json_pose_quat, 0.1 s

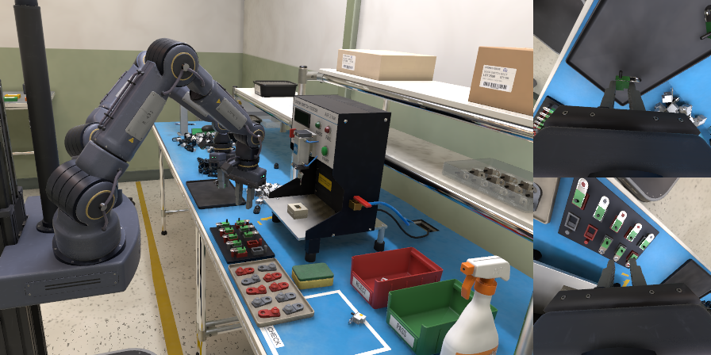R 482 4 119, 0 13 -99, -64 76 10, 26. L 498 316 60, 0 -18 -98, 75 65 -12, 21. Base. Camera 139 -1120 622, 32 88 -34, 94 -33 5
{"right": {"position": [0.482, 0.004, 0.119], "rotation": [0.024, -0.341, 0.938, 0.061], "gripper": 0.026}, "left": {"position": [0.498, 0.316, 0.060], "rotation": [0.038, 0.412, 0.907, -0.082], "gripper": 0.021}, "base": [0.000, 0.000, 0.000]}

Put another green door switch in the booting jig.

{"right": {"position": [0.478, 0.022, 0.119], "rotation": [0.057, -0.530, 0.841, 0.090]}, "left": {"position": [0.491, 0.285, 0.064], "rotation": [0.033, 0.214, 0.965, -0.150], "gripper": 0.000}}
